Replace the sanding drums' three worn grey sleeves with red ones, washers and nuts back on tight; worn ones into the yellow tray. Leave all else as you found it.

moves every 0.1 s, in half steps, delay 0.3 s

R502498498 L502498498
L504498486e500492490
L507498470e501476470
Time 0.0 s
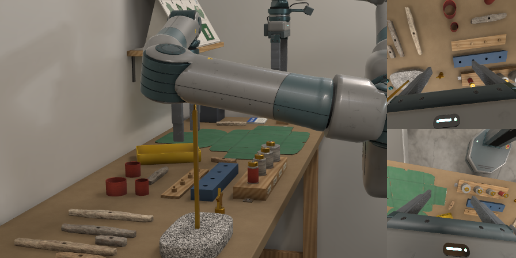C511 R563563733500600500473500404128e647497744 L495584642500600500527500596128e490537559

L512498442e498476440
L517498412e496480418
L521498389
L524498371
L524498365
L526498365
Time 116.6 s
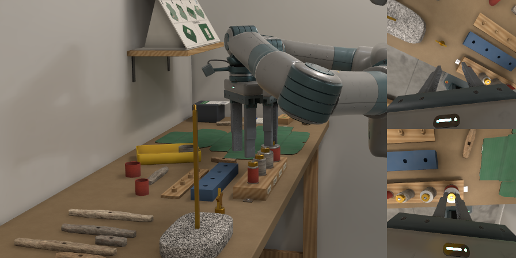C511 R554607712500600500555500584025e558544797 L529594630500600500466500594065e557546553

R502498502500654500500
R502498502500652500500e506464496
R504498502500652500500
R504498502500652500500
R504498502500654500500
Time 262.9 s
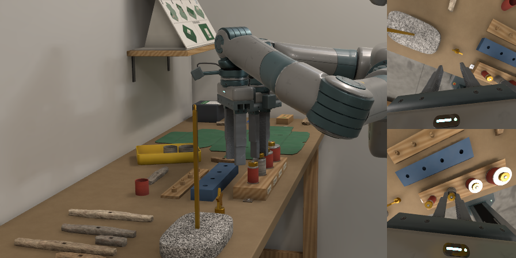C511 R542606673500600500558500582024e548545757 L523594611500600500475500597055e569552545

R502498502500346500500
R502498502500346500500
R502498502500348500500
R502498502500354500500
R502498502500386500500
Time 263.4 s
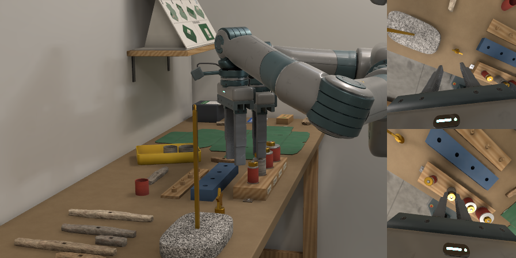C511 R542606673500600500462500593024e548549757 L523594611500600500475500597055e569552545

R504498502500424500511e500500498
R504498502500460502500
hold
hold
R502498500500506500500
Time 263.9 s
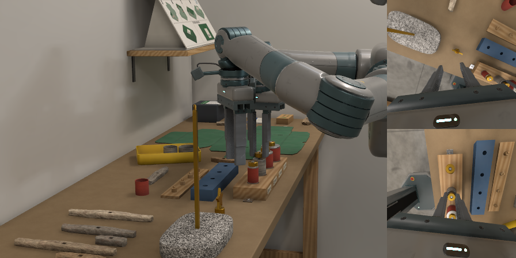C511 R542606673500600500408501539035e548550757 L523594611500600500475500597055e569552545

R502498500500544500500
R502498500500588500500
R502498502500624500500
R502498502500644500500
R502498502500652500500
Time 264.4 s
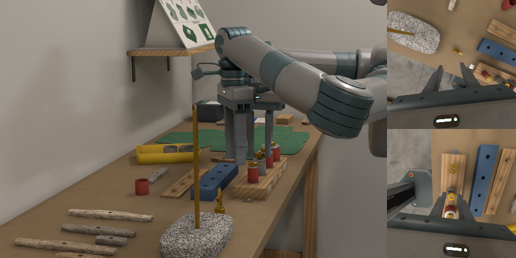C511 R542606673500600500410500544035e548549757 L523594611500600500475500597055e569552545

R502498502500654500500e502482500
R502498502500654500500
R502498500500654500500
R502498500500654500500
R502498500500654500500
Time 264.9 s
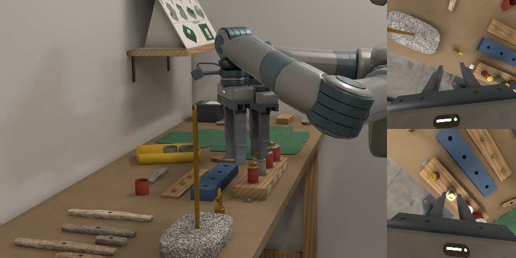C511 R542606673500600500482500598035e548547757 L523594611500600500475500597055e569552545

R504498502500654500500e502482500
R504498502500654500500
R504498502500654500500
R502498502500654500500e504474500
R502498502500654500500
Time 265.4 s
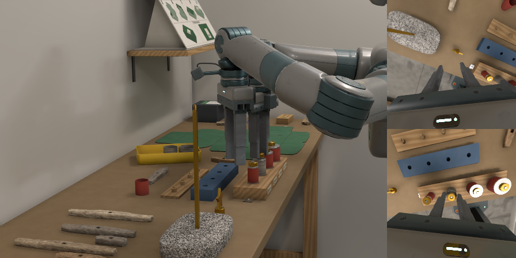C511 R542606673500600500566500575035e548544757 L523594611500600500475500597055e569552545

R502498500500654500500
R502498500500654500500
R502498500500654500500
R502498502500654500500e506470496
R504498502500654500500
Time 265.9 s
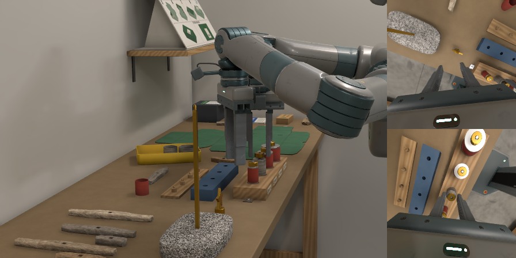C511 R542606673500600500599500484035e549540758 L523594611500600500475500597055e569552545

R502498502500654500500
R502498502500656500500
R502498502500656500500
R502498502500654502500e510462494
R504498500500654500500
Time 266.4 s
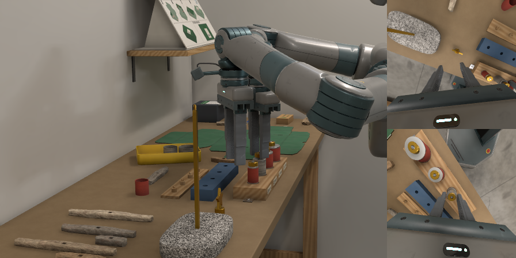C511 R542606673500600500539500408035e550534757 L523594611500600500475500597055e569552545

R504496500500654500500
R502498500500654500500
R502498500500648500500e514458490
R502498502500610502500
hold
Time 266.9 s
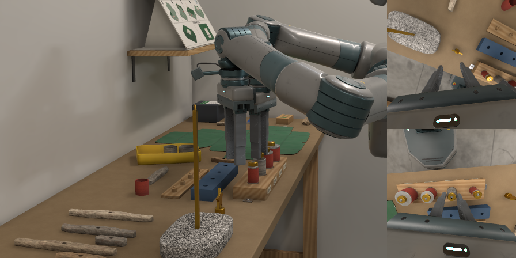C511 R542606673500600500443500418035e552527756 L523594611500600500475500597055e569552545

hold
hold
hold
hold
R502498502500500500465
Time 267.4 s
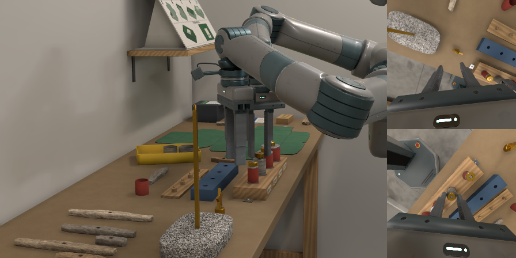C511 R542606673500600500404500471035e554521755 L523594611500600500475500597055e569552545

hold
hold
hold
R502498500500494500500
R502498500500458500500
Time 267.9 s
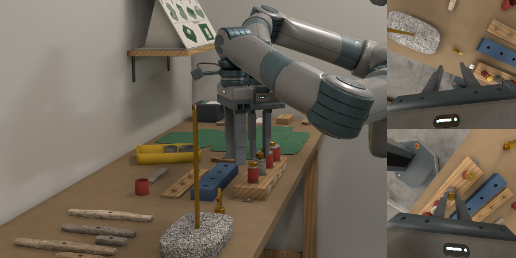C511 R542606673500600500404500472025e554521755 L523594611500600500475500597055e569552545

R502498500500414500500
R504498500500378500500
R504498502500360500500
R504498502500354500500e486544504
R504498502500352500500
R504498502500352498500
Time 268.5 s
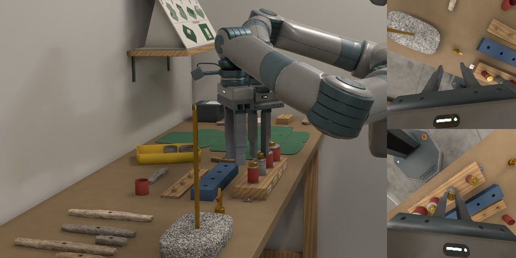C511 R542606673500600500423500436025e553526756 L523594611500600500475500597055e569552545

R504498502500350498500e490538502
R504498502500350498500
R504498502500350500500
R504498502502350500500
R504498502502350500500e494528498
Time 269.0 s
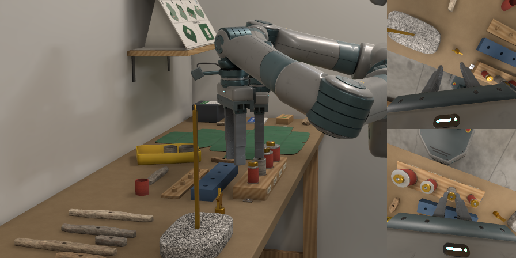C511 R542606673500600500500500400025e551532757 L523594611500600500475500597055e569552545

R504498502502350500500
R502500502502350500500
R502500502502350500500
R502500502502350500500
R502500502502350500500e496524496
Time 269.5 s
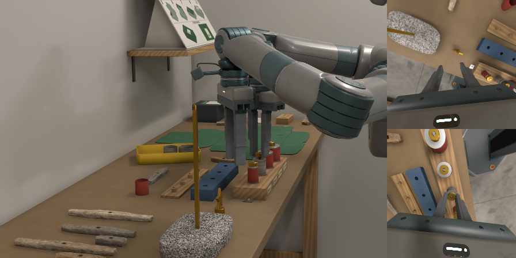C511 R542606673500600500583500444025e550538758 L523594611500600500475500597055e569552545

R502500504500350500500
R502500504500350500500
R502500504500350500500
R502500502500350500500
R502500502500350500500e498514494
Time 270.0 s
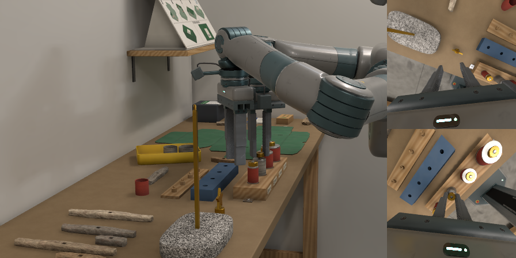C511 R542606673500600500592500538025e549543757 L523594611500600500475500597055e569552545

R502500502500350502500
R502500502500350502500
R502498502500350502500
R502498502500350500500
R502498502500350500500
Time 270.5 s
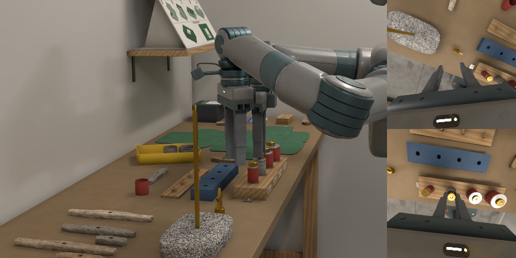C511 R542606673501600500520500598025e548546757 L523594611500600500475500597055e569552545

R502498502500358500500
R502492500500394500500
R502484500
R502478500500472500500
R502478502
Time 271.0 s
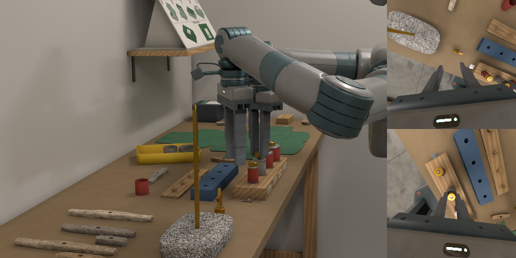C511 R542606673500600500430500571025e548550757 L523594611500600500475500597055e569552545

R504484502
hold
hold
R502496500
hold
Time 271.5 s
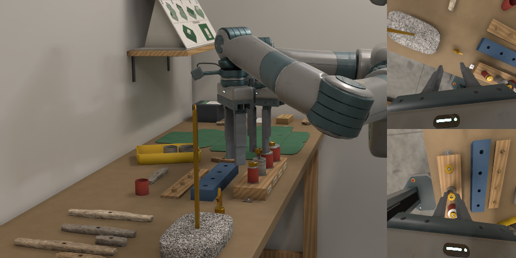C511 R542603673500600500413500549025e548549757 L523594611500600500475500597055e569552545

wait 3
R506488512e502486510
R509482524e505464526
R515484544e509452548
R518500559
R516528553
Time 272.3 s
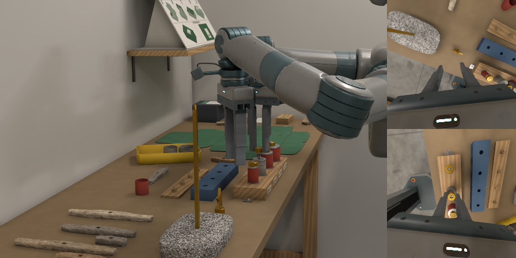C511 R542602673500600500413500549025e548547758 L523594611500600500475500597055e569552545

R513556538
R507578518
R506584508
R504574504
R504556502500500502510
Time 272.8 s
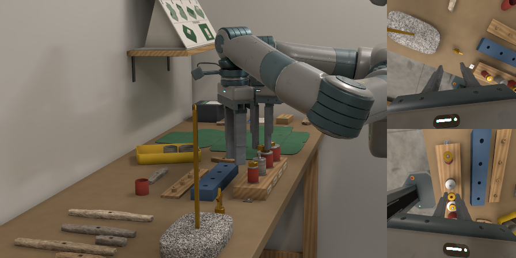C511 R545606682500600500413500549025e549547766 L523594611500600500475500597055e569552545

R504534502
hold
R502506500
hold
hold
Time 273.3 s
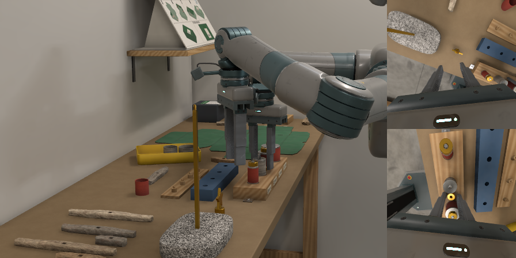C511 R545618682500600500413500549035e548553767 L523594611500600500475500597055e569552545

hold
R502482502
R502462502
R502436502
R502418500500500500503e504446496
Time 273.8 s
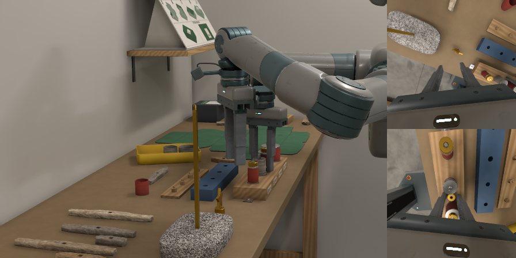C511 R545618682500600500413500549035e548554767 L523594611500600500475500597055e569552545

R500414494
R498422484500500500505
R493446464
R487472450
R487504450
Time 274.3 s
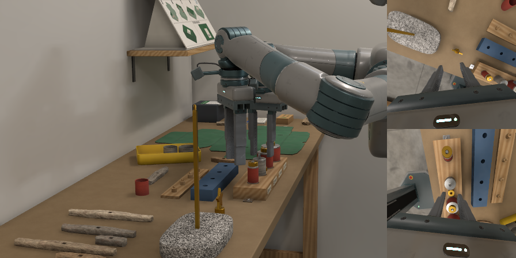C511 R545605681500600500413500550043e549545766 L523594611500600500475500597055e569552545

R491526460
R497538478
R498536490498500500503
R502526498
hold
